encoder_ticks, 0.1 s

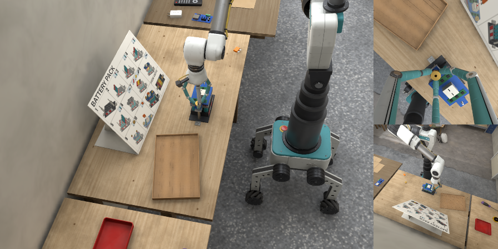R joints 127 -17 -116 87 127 -61 159, 483 250 900, 0 0 -100, 29 -96 0, 22, tips 0 -17 199, 14 8 199, -15 9 199. Torso joints 280. Base. Camera 269 1323 2176, 15 -60 -79, -98 -17 -6
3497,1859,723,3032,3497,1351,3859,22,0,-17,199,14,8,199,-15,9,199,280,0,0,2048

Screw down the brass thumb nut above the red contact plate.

3491,1865,732,3036,3485,1344,3809,21,0,-17,199,15,9,200,-15,9,199,280,0,0,2048
